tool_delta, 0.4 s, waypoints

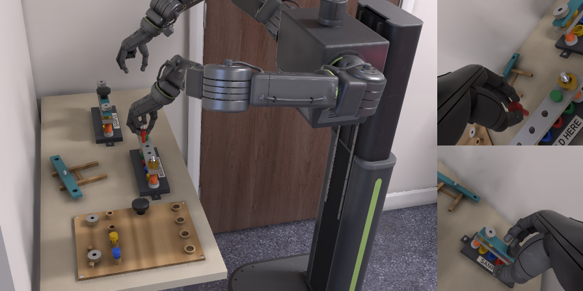R -217 642 1429, 0 100 0, -96 0 -27, 35, tips 13 16 105, 19 63 105, 5 63 105, -8 34 55, -18 33 50. L -168 724 1216, 0 100 0, 100 0 1, 11, tips 13 -28 104, 20 -51 105, 5 -51 105, -8 -35 48, -18 -35 43. Base. Camera 856, 2 53 85, 100 -4 0

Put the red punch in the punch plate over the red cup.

R500500500t500500500m500500500l500500500 L520506511500501500489t501487495i499506498m499507497r499499499l500500500 B500500500
